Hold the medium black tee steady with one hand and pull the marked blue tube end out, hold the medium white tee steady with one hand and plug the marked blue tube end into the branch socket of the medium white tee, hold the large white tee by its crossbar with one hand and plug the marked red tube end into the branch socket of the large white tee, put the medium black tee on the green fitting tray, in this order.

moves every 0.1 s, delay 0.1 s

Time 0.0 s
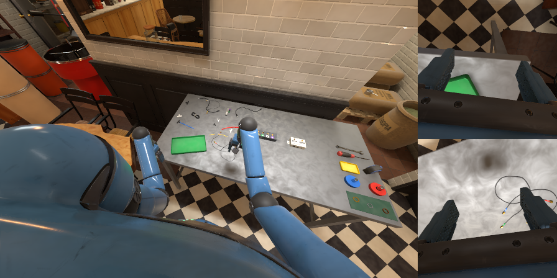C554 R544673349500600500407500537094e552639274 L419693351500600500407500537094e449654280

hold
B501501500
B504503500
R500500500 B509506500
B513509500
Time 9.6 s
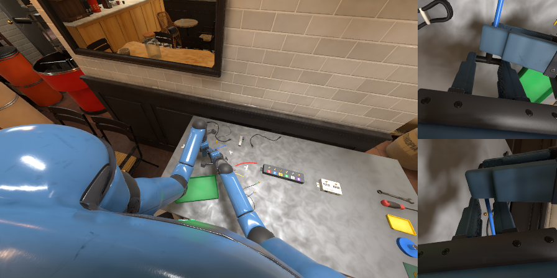C554 R501696367463548579481412544022e549652247 L493696361506599487541486410035e468650293

hold
hold
hold
hold
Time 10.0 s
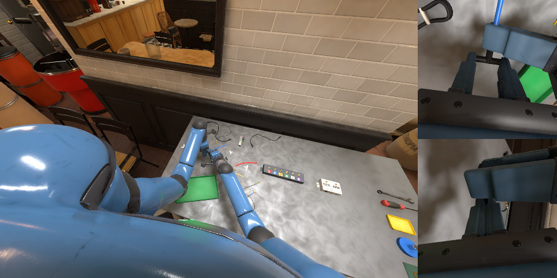C554 R501696367463548579481412544005e549652247 L493696361506599487541486410035e468650293

R501500500
R502500500500501500500 L499499499
R503500501 L498499499499500501500
R504500501 L497500498
R507501503
R509500504 L498500499
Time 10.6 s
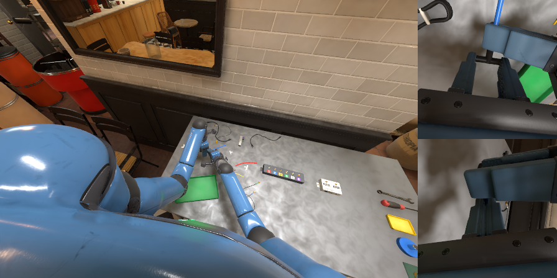C554 R501696367462548579482412544005e549652247 L493696361506599486541485410035e468650293

R511500504 L499500499500500500500
R510500504500500500500 L501499500
R508500503
R508500503
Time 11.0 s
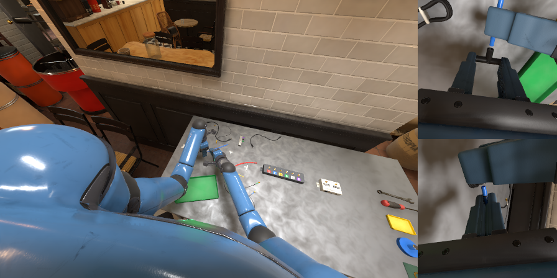C554 R505696369463548579482412545005e550652247 L493696361506599487541485410035e468650293

R507500503 L500500500
R505499503
R503499501
hold
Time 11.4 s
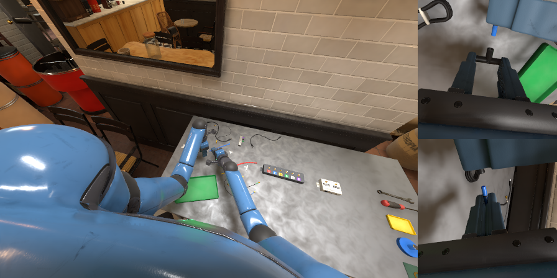C554 R508696370463548579482412545005e551652248 L493696361506599486541485410035e468650293

R500500500
hold
R500499500501499499500
R503499497502498496500
R507499493504497491500
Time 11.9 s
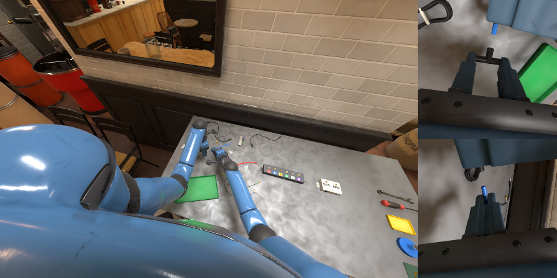C554 R508696371462548579481412544005e551652248 L493696361506599486541485410035e468650293

R512499488507494482500
R517498483509490473500
R521498478511488467500
R523498476512487463500
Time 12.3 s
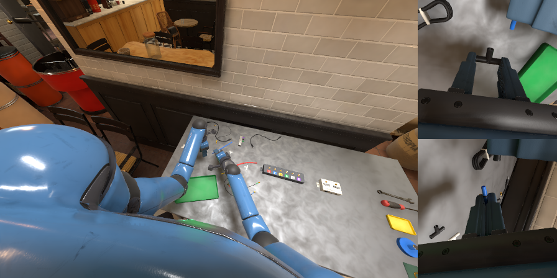C554 R513696366467549581455417532005e553654242 L493696361506599486541485410035e468650293

R524498475511486461500
R524497476510486461500
R524497476509486461500 L503501497501500500500
R524498476508486461500 L508503493503501501500
